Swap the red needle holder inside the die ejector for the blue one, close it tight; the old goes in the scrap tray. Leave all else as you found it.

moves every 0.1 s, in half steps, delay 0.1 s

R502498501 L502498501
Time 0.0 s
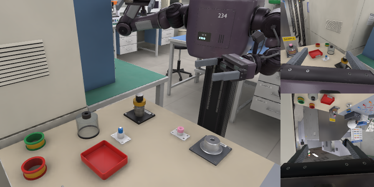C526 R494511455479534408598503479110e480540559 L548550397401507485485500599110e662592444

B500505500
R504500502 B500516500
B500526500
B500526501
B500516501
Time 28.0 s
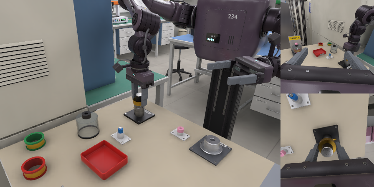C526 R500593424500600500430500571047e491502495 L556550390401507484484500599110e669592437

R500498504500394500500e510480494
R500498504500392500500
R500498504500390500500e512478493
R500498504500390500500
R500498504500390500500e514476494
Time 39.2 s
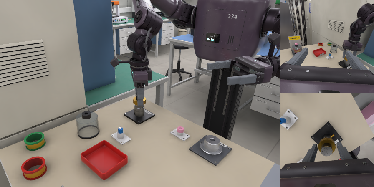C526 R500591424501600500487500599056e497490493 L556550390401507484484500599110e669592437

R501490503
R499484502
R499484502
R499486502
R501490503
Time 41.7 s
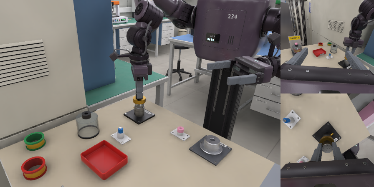C526 R500585424501600500487500599028e497487495 L556550390401507484484500599110e669592437

R501474503
R502462501
R502452501
R493454505499508502500
R480468513500520500500
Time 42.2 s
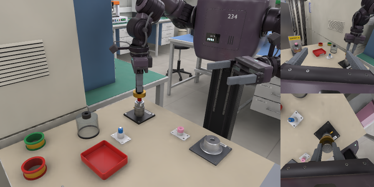C526 R499575424500600500489500599028e499483497 L556550390401507484484500599110e669592437

R465482521500528500500 L494502508501500498460
R454490524500532500500 L481510515500500496460
R448494528500534500500 L464516527500500491460
R448502528500534500500 L448524541502498487500
R450512529500536500500 L438532554504498484500
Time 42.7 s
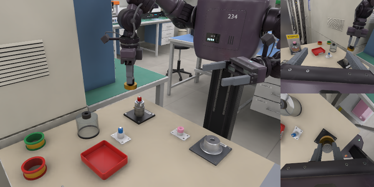C526 R489573429500600500516500599028e496484503 L550553394402512484484500599106e666593436

R453520528500536500500 L430536559503498479460e442514487
R457528523500536500500 L430536561503498475460e427512480
R463538520500538500500 L430538561505498471468e417506470
R471544517499536502500 L432540560506498470500e404500468
R479546512499536502500 L431540558507498468500e393496478
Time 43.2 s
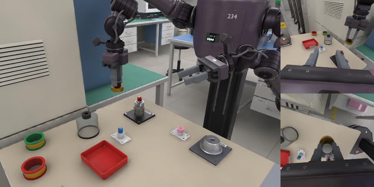C526 R476581436501600500549500587028e491491507 L531563410408534483482500598038e646595430

R487542509500534500500 L430542555506498470500e394492490
R493536505500532500500 L430544550504498473500e406488496
R501528503500532500500 L431546544503500477500e426484488
R504518502500532500500 L432544533503500481500e444478477
R504510502500524500500 L444540519504498488500e458478477
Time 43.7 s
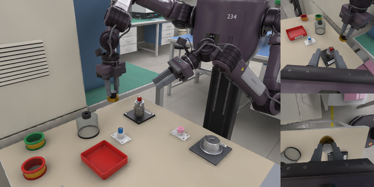C526 R473592437501600500574500567028e488497507 L510575423420558484481500598038e623591427

L462530506502498492500e470484483
L479518501503500495500e481490493
R504496500 L494506499e492494498
Le499500497
hold
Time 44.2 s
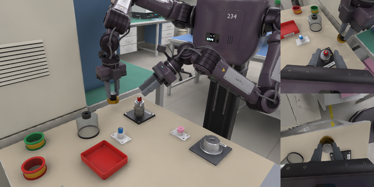C526 R473593437500600500579500561028e488498507 L502582425424563485480500598038e619589425

hold
hold
hold
R504496500 L506496501
hold
hold
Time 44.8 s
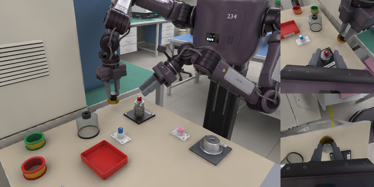C526 R473593437501600500579500561028e488498507 L503581425424563485480500598038e619589425

hold
L496510498
L490520497
L488524496497500501500
L488522496
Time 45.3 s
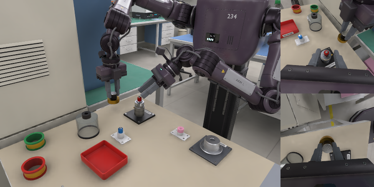C526 R473593437500600500579500561028e488498507 L500585424424563484480500598038e620588420

L492516498
L496510500
L499504502
hold
hold
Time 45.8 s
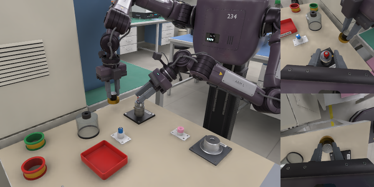C526 R473593437501600500579500561028e488498507 L499588424424562484480501598038e621586418

hold
L504500497500500500490
L504500497500500500462
hold
hold
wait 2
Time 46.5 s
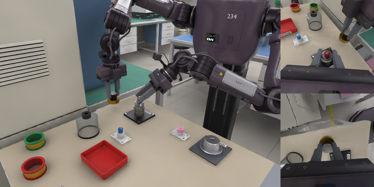C526 R473593437501600500579500561028e488498507 L499588424424563484480501598015e621586418

hold
hold
L503492499
L503488499
L504482502
L502478501
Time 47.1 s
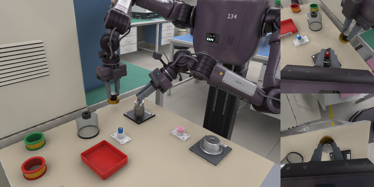C526 R473593437501600500579500561028e488498507 L499587423424563484480501598014e620586419

L502474501
L502470496e480504523
L495466482
L486468460500496500500
L476474430501494503500
